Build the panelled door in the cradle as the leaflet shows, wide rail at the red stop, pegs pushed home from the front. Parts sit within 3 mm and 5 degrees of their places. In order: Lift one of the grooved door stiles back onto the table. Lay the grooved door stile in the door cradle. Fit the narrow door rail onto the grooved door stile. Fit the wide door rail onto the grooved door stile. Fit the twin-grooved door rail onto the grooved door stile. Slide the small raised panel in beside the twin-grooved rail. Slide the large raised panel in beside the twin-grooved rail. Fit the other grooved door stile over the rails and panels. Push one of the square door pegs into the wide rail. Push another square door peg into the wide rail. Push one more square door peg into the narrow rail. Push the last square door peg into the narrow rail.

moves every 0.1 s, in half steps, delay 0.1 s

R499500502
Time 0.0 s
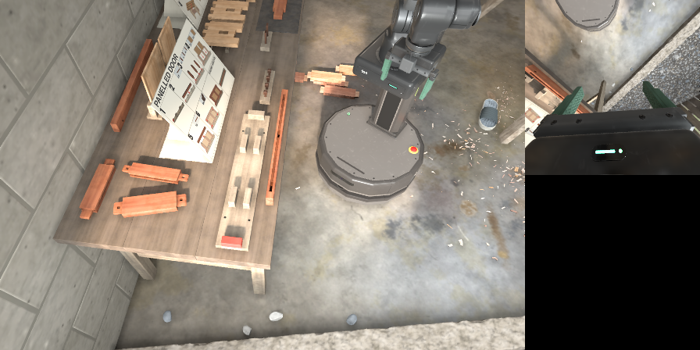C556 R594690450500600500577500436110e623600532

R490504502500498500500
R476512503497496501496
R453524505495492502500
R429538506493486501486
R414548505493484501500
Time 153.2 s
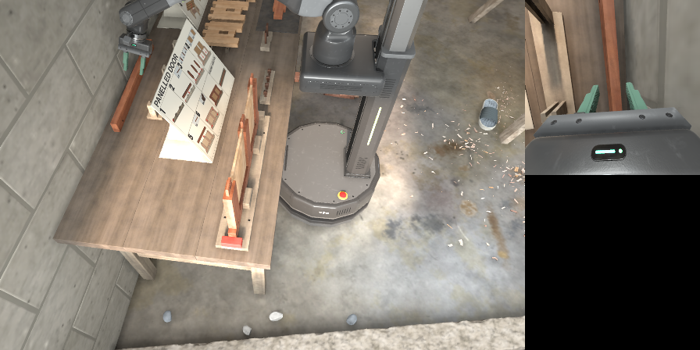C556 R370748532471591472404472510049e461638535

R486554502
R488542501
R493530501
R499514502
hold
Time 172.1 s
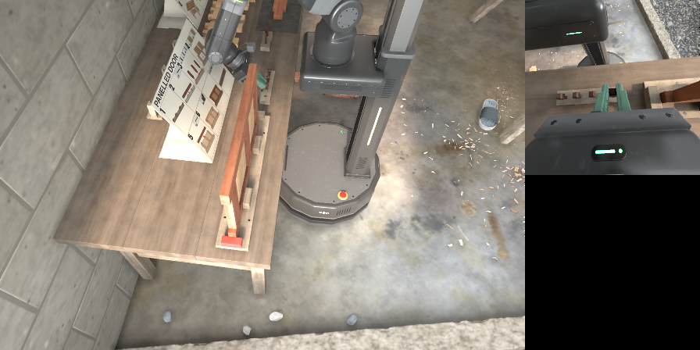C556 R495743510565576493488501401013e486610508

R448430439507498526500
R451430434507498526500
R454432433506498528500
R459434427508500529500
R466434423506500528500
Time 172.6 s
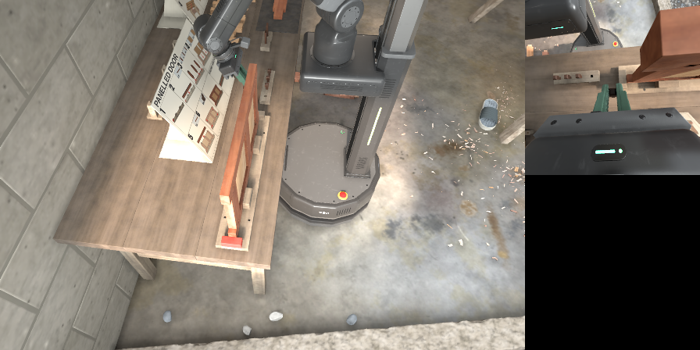C556 R482725493545589500490505401013e506595505

R472434420505498530500
R477434418505498530500
R484436417504500527500
R490438416504500527500
R496440412504498527500
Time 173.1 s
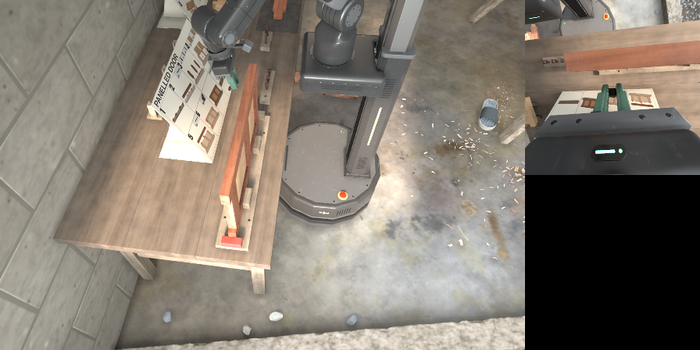C556 R474707471520598506489508401013e523588503

R503440411504498527500
R512444412504500527500
R521450412502500526500
R533458411502498526500
R542466411503498524500
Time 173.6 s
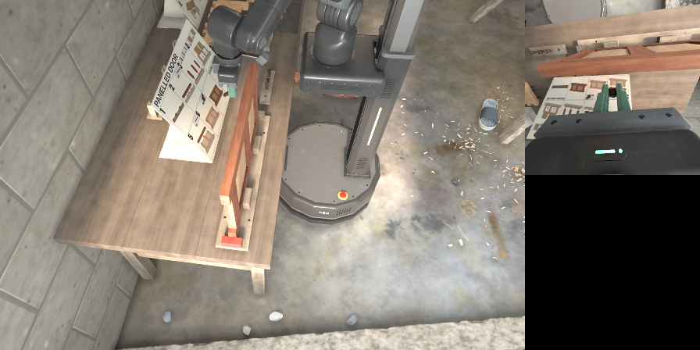C556 R476692447495599510487509401013e534587498

R551476411501500523500
R556486414500500522500
R561498417501498521500
R559512418501498521500
R549532419501498521500
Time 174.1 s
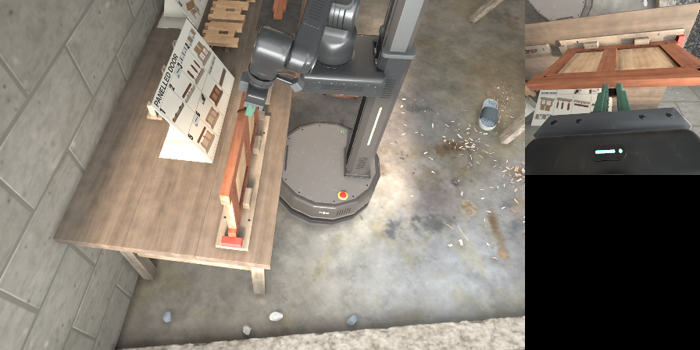C556 R489687423474596512486509401013e543589488

R541552422501500521500
R526568428501500519500
R514578435500498518500
R502586440498498517500
R496590446498498517500
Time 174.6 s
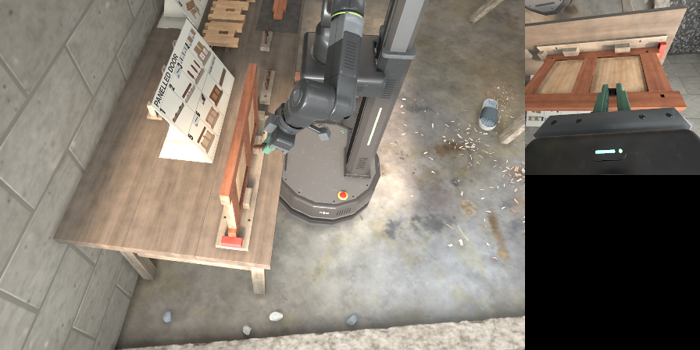C556 R499702402457589513485508401013e549601469

R493592449499498515500
R487592451499498515500
R484594453498498517500
R483596455498498517500
R481596459496498516500
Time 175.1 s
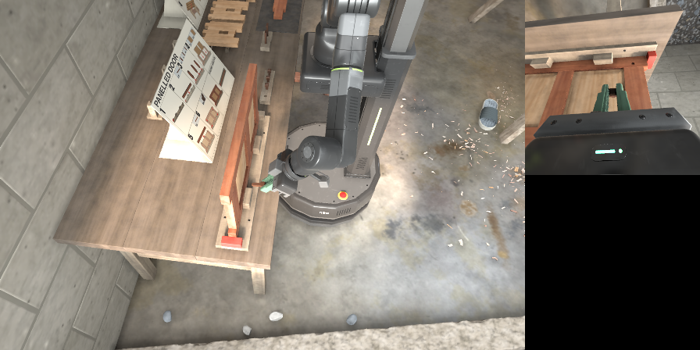C556 R497726388443581513485505401013e550621449

R477596461496498516500
R476590465497498514500
R476582469497498514500
R477560479498498512500
R484538487498498508500
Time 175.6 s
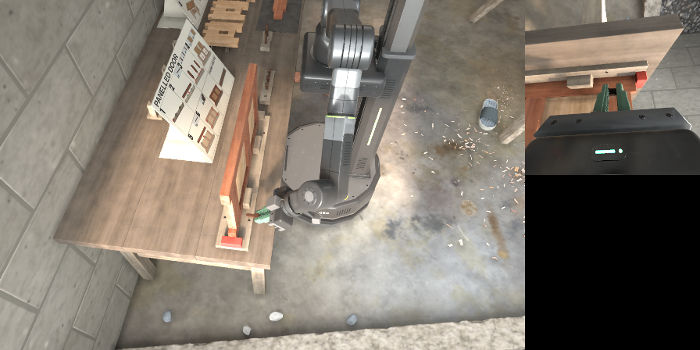C556 R491751377432573510486501401013e548647436

R491516495
hold
hold
hold
R499500502
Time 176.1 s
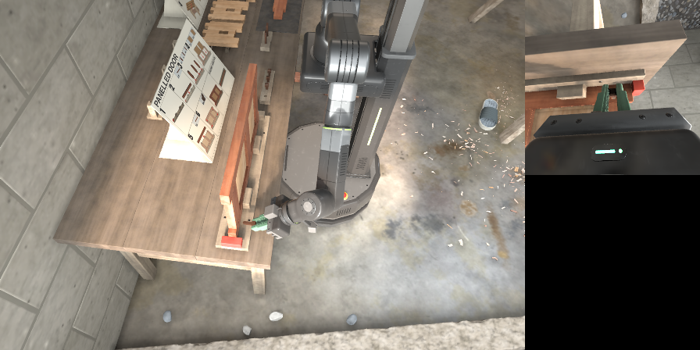C556 R489756375430570509487500401013e547653434

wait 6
R498498504
R494498503500498500500
R490498506
R488498505
R488498505
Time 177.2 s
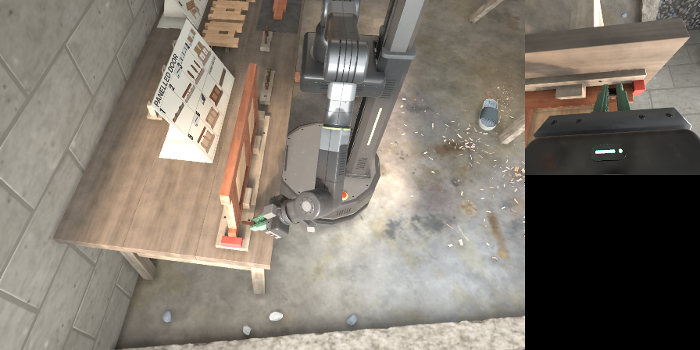C556 R488756376430570509488500401013e546652434

R487498502
R487498502
R489498503
R489500503
R489500503
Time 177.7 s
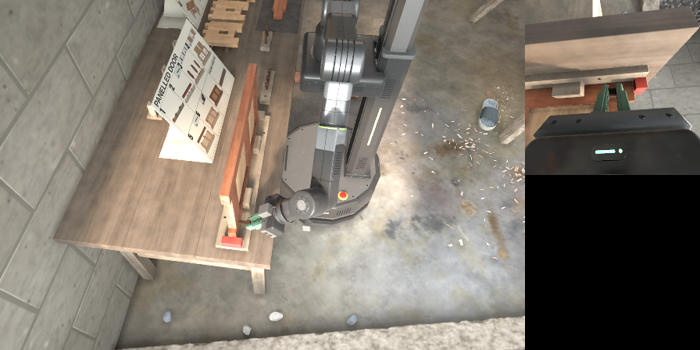C556 R485756376430570509488500401013e545652435

R487498504
R488498505
R488498505
R488498505
R488498505
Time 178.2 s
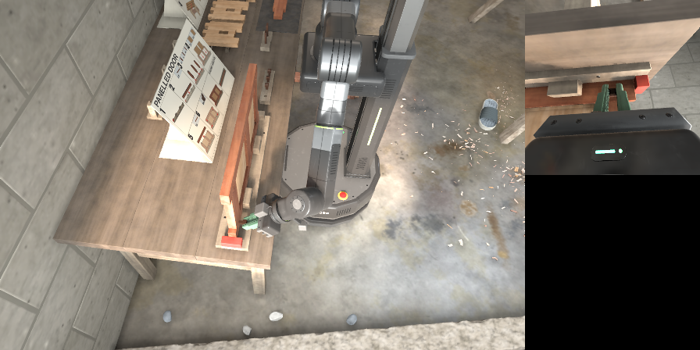C556 R482756376430570508488500401013e543652435

R488498505
R487498504
R487498504
R491498504
hold
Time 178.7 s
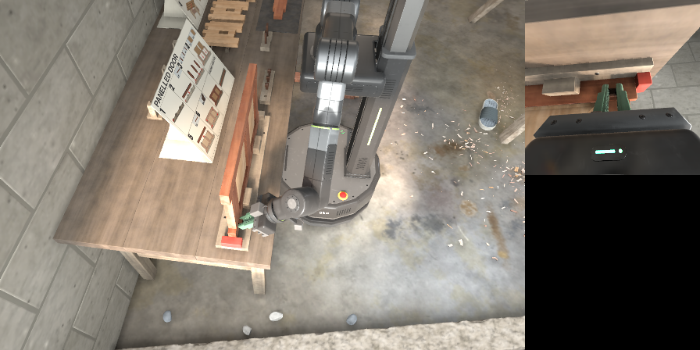C556 R479756377430571509488500401013e541653435

hold
R499498502500500500500
hold
hold
hold
R499498502500500500500
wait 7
R499498502500500500518
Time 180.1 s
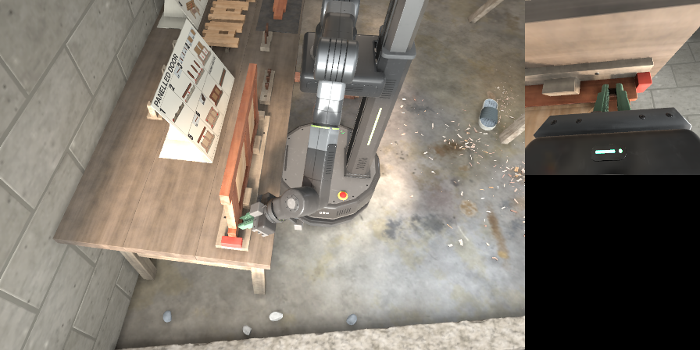C556 R479756377430571509487500401013e541652435

hold
hold
hold
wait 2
R501500503
R511496501499500502500
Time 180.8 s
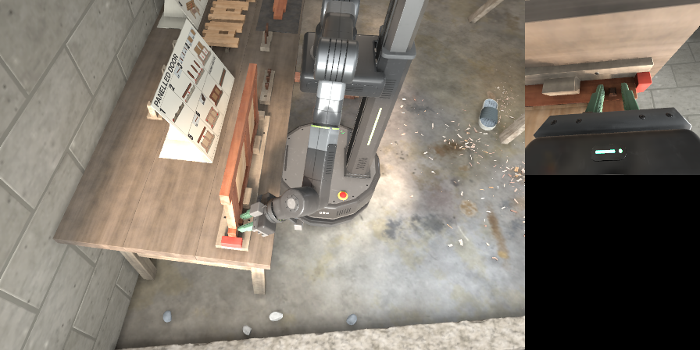C556 R479756377430571509487500401031e541652435

R522492500
R536474501500500500500
R541456503501500498500
R529434509502498496500
R510418516501498494500
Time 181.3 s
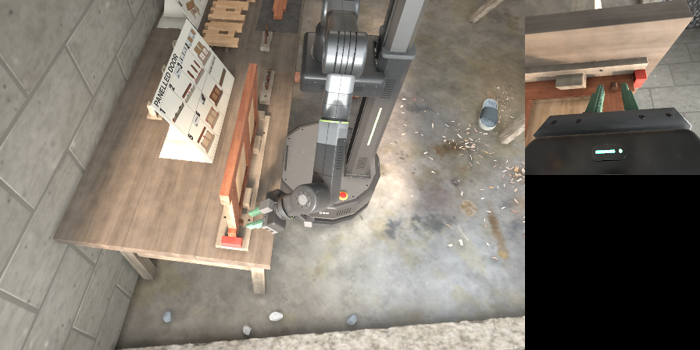C556 R487750377430571509488500401031e545648436

R497404523501500494500
R495398527501500494500
R497394528502498492500
R496394529500498491500
R495396531499498493500
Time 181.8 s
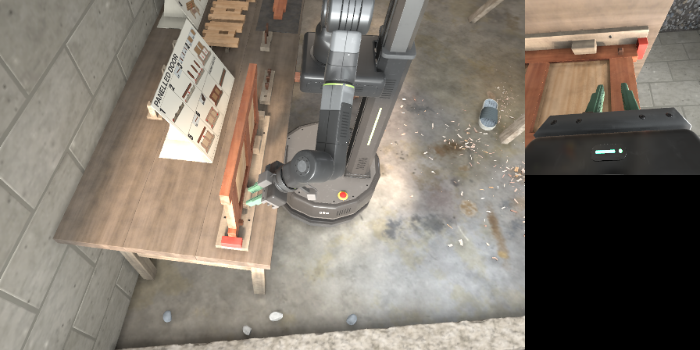C556 R487723383435575508490502401031e546626446

R495396536501498494500
R494396537502498492500
R495398540500498491500
R494402546500498491500
R494408555499498488500
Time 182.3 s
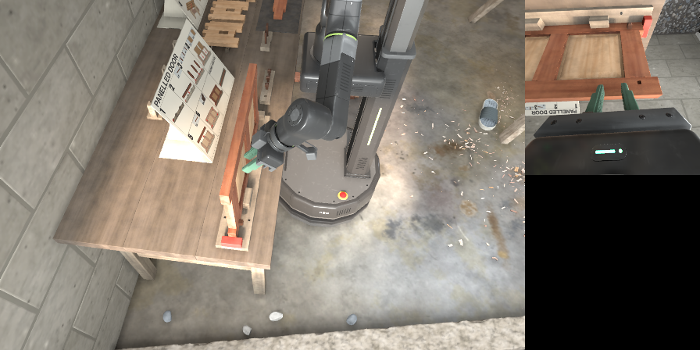C556 R486696392440580506493502400031e546607463

R489424569501498485500
R485442580500498482500
R482470590500498478500
R478496599501500476500
R474520602503502477500
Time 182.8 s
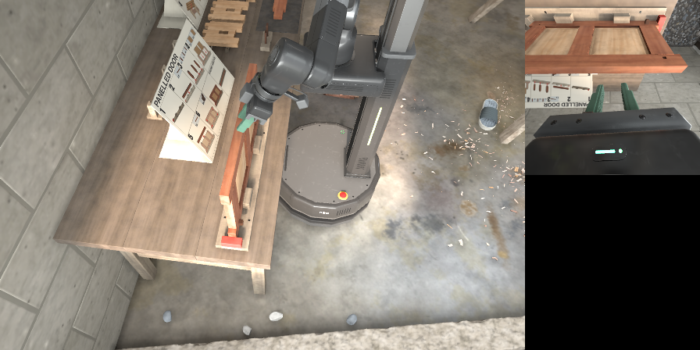C556 R482682413454589505495503400031e545592483

R473534599503504477500
R476542598503504477500
R477548596500504478500
R479552595500504478500
R482554595502504479500
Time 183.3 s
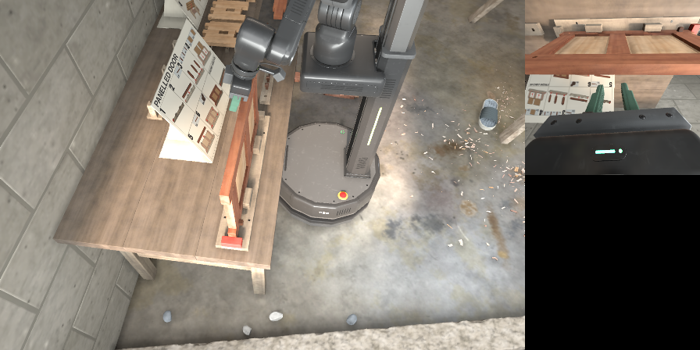C556 R475692438474596507493506400031e539587495

R487554595502502479500
R489554594503502477500
R493554596503504477500
R497554596501504476500
R505552598500504475500
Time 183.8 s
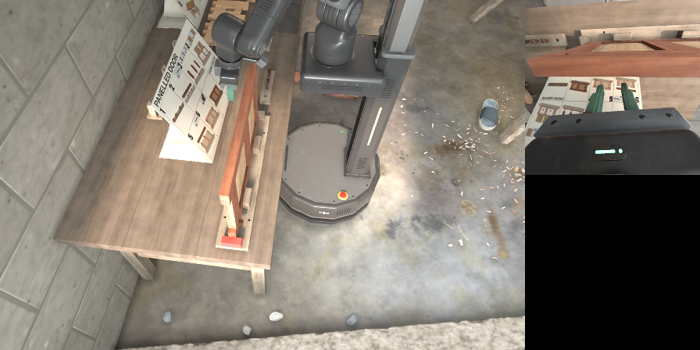C556 R472707463495599509492509401031e530587500

R513550597500504473500
R522548597499504472500
R529548596495504470500
R535548593493504469500
R539548590494502468500
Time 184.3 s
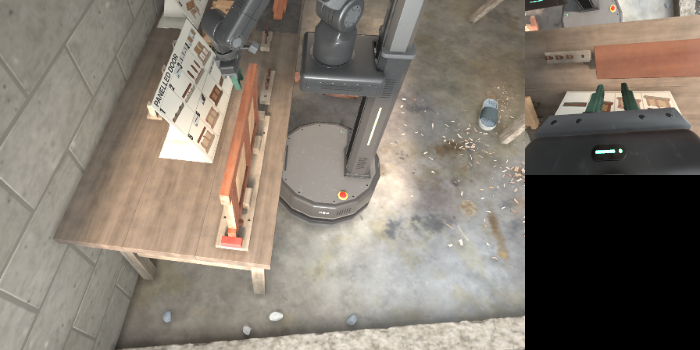C556 R477721489522597506491508401031e518589504

R545550587493502465500
R551552583492504464500
R555554581492504464500
R555554576492504464500
R553552571491504466500
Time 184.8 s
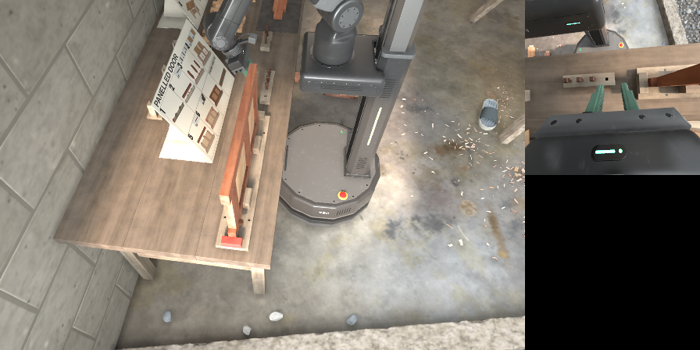C556 R490735511552586498490503401031e499598510

R550548564492504469500
R539536550494504477500
R528524533495502484500
R516512517497500492500
hold
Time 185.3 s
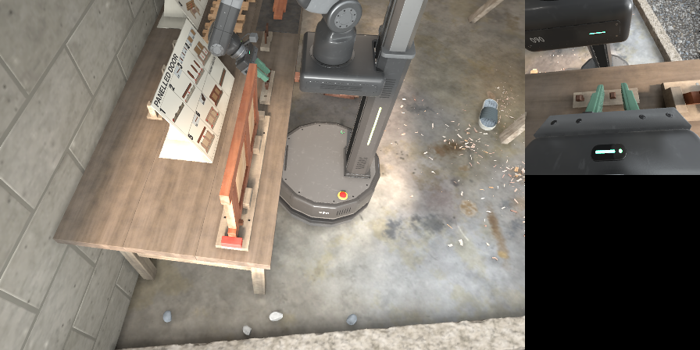C556 R500745524570571490487499401031e480613518

R502500501
hold
R502498501
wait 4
R503512499501500498500
R503526499501498498500
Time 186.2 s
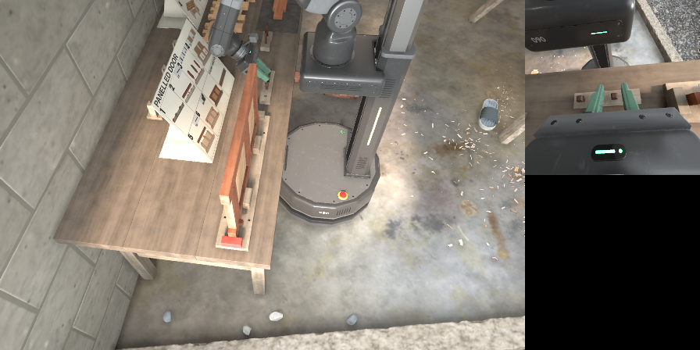C556 R500746524570571491487500401031e479614518

R503536499
R503540499
R503534499
R502524501
R502512501
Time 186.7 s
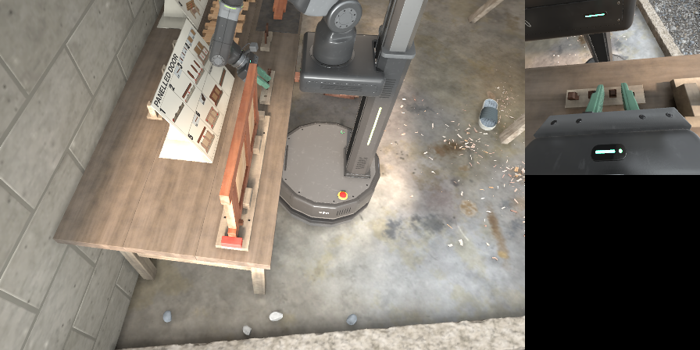C556 R500755524571570492488500401031e473622516

R502504501
hold
R502500501500500500469
hold
R502498501
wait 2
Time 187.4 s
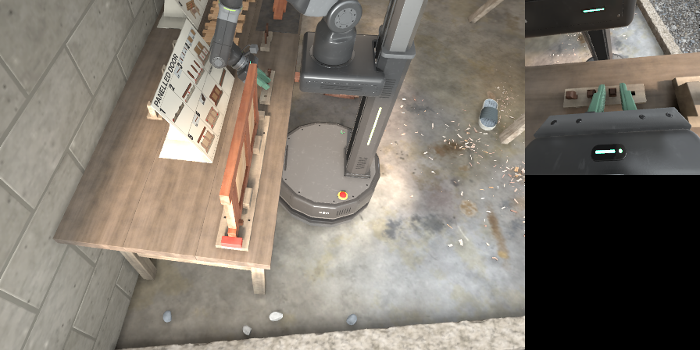C556 R500756524571570492488500401015e472623516

hold
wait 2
R502482501
R502466501
R502460501
R502462501
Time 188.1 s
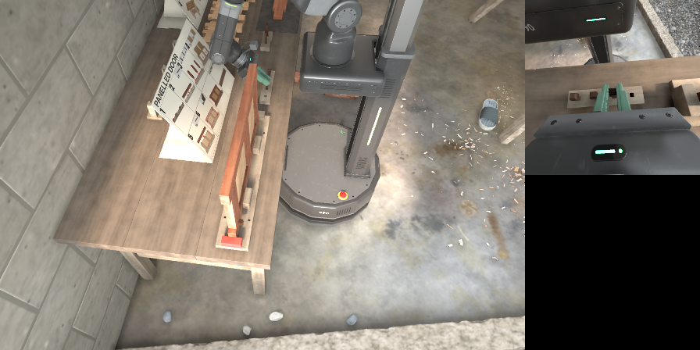C556 R500751524570571492488500401013e474620516

R502476501
hold
hold
R493488487503498504500
R482476475504498509500
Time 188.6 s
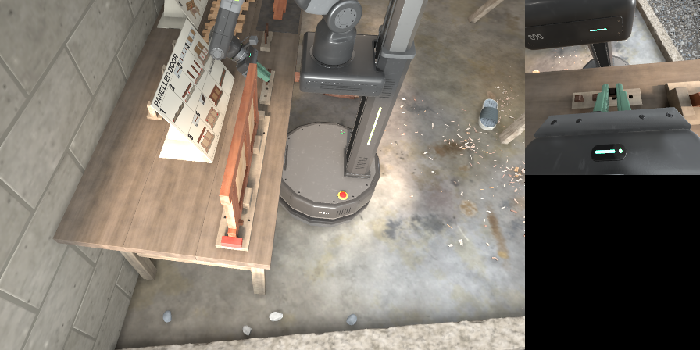C556 R500747524570570492488500401013e478616517

R470462455507496517500
R458450442507496522500
R451442429508494524500
R449440424508494527500
R451440420508496527500
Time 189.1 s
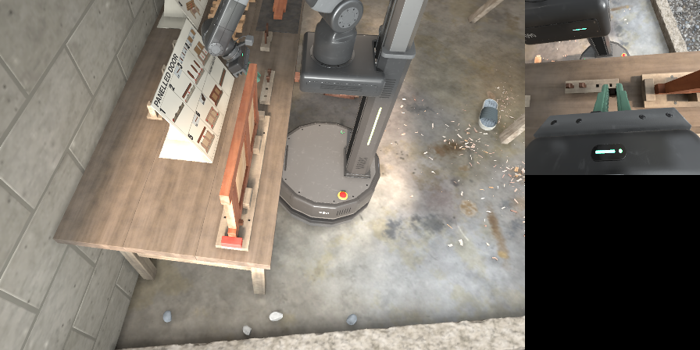C556 R490735509557582500492506400013e492604510

R454442420507496526500
R456444416507494526500
R460446412506494528500
R464448409506496528500
R469450407506498528500
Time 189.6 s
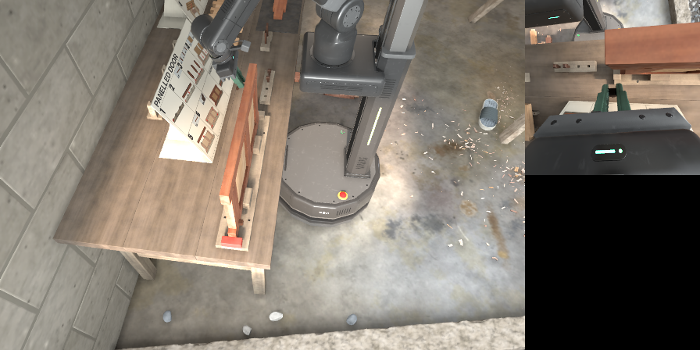C556 R477720486534594509495511401013e511594502

R473450405504498527500
R478450403504496527500
R483450403504496527500
R486450402502496526500
R490452402501496528500
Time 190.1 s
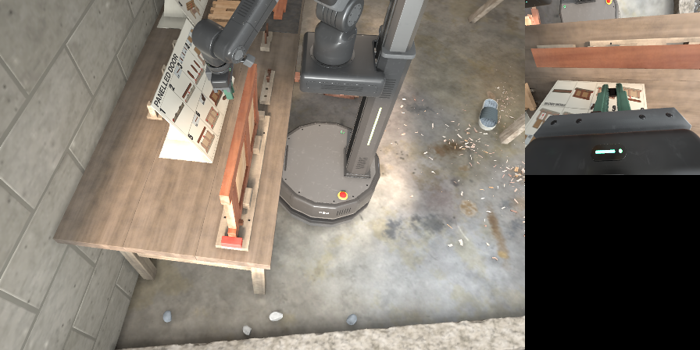C556 R471707460510598514495515401013e522592495

R493452401501498528500
R500452401501498528500
R505454399500498527500
R514460399499498529500
R521464400499498529500
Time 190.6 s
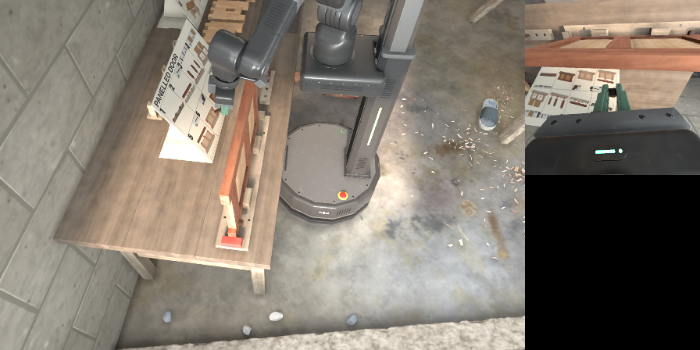C556 R470695432485598516493515401013e530593487

R532470399499498529500
R540478401499498529500
R548484403497498528500
R554490406497498528500
R554498409495500527500
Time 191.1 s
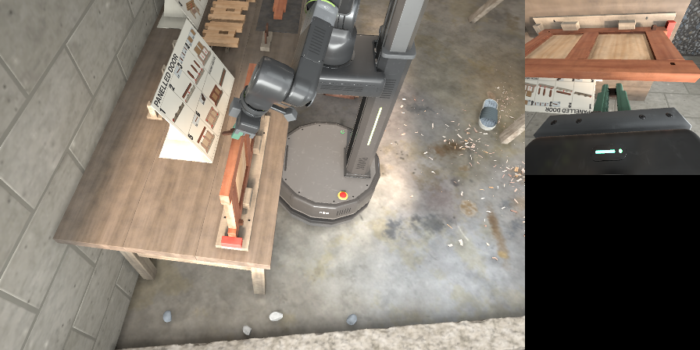C556 R480688405460590514491512401013e540598474

R553510411494500529500
R544528417494500529500
R531548424495500527500
R508564437494500524500
R490570450493500521500
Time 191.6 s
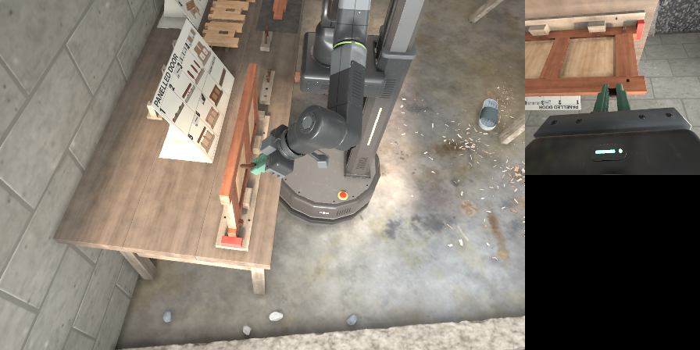C556 R492696382438578511488505401013e549611458

R484558467493502517500
R486538479496500512500
R493518492497500505500
hold
R498498504
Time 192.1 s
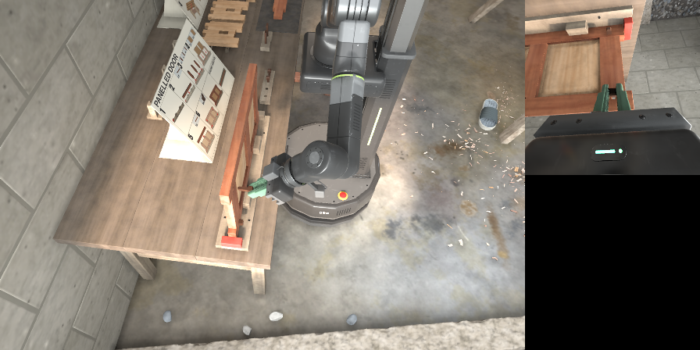C556 R489707375430571509487500401013e549623448

hold
hold
hold
R498500504
R495500504
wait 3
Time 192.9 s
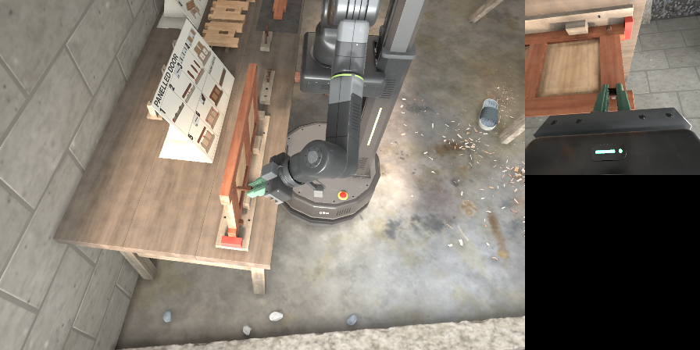C556 R488707376430571509487500401013e549623449

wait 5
R499498502
R496496503501498498500
R493496505499498497500
R491496504497500496500
R491498504499500497500
R489498503
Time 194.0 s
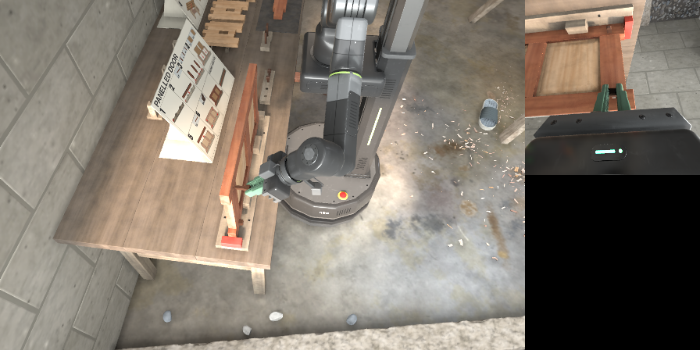C556 R487706376431572509487500401013e548622449

R487498504
R487498504
R489498503
R489498503
R489498503
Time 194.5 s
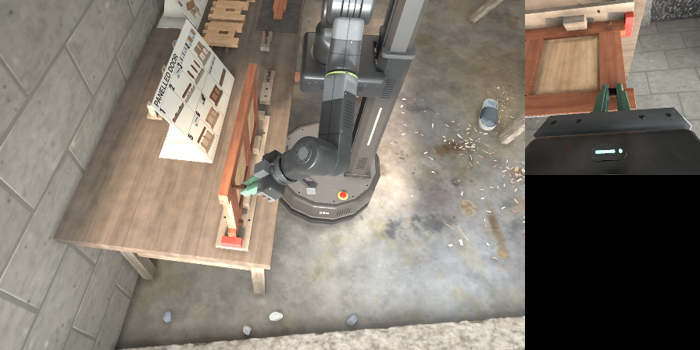C556 R484706376432572509488500401013e547622449

R487498504
R487498504
R488498505
R489498503
R489498503
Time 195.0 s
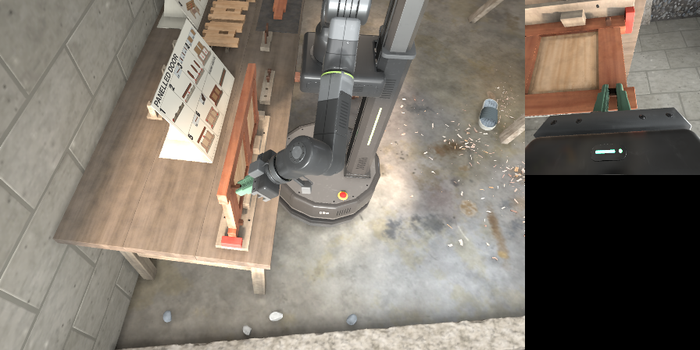C556 R481706377432572509488500401013e545622449

R487498504
R487498504
R489498503
R489498503
R489498503
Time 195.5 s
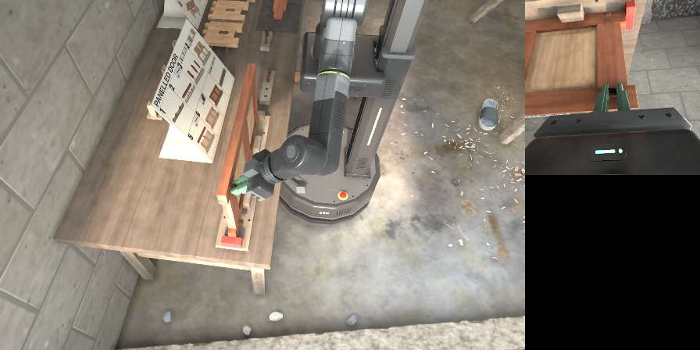C556 R478706377432573509488500401013e543623450

R487498504
R487498504
R487496504
R487498504
hold
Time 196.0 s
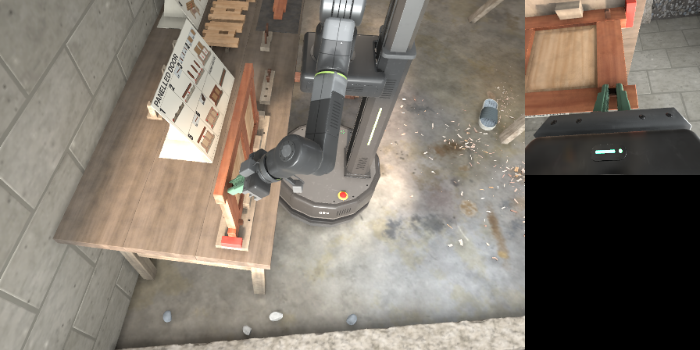C556 R476706377432573509488500401013e542623450

hold
R496498503
R504498502
R509498500500500504500
R513498500
R515498501500500504500
